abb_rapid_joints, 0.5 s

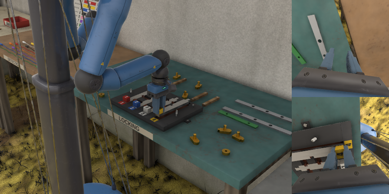R joints 6 -34 132 0 -99 -96, 222 -231 62, -2 0 -100, -100 0 2, 22. L joints 33 -2 113 0 -111 -65, 358 399 91, 0 0 -100, 52 85 0, 37. Torso joints 787. Base. Camera -714 -1145 769, 61 65 -44, 73 -69 0
T_ROB_R: MoveAbsJ [6.0,-34.3,131.9,0.0,-98.5,-96.2], vmax, fine, tool0;
T_ROB_R: g_MoveTo 21.8;
T_ROB_L: MoveAbsJ [33.5,-2.3,112.9,-0.1,-110.6,-65.1], vmax, fine, tool0;
T_ROB_L: g_MoveTo 37.0;
Set_torso [786.6];
Set_base [0.0,0.0,0.0];

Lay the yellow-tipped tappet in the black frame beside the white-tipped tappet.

T_ROB_R: MoveAbsJ [6.3,-35.6,131.9,0.2,-95.6,-96.5], vmax, fine, tool0;
T_ROB_R: g_MoveTo 0.0;
Set_base [0.1,-0.2,0.0];
